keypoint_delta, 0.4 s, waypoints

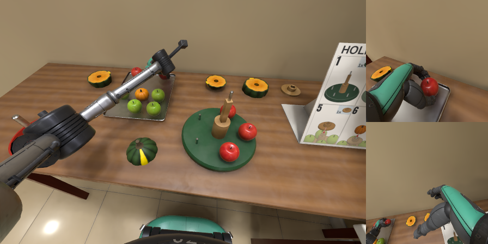R 381 -17 358, -69 62 38, 46 -2 89, 96, tips 15 -12 123, 21 106 124, 4 106 125, -13 107 122, -28 104 102. L -95 385 607, 15 88 44, 68 23 -69, 46, tips 15 -16 124, 23 -77 125, 6 -77 126, -10 -41 57, -22 -41 52. Base. Head 4 44. Camera 432, -1 78 62, 100 1 0

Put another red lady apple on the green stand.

R500500500 L523471452494496503520503488t501485498i499507499m500507498r500499499l500500500 B500500500
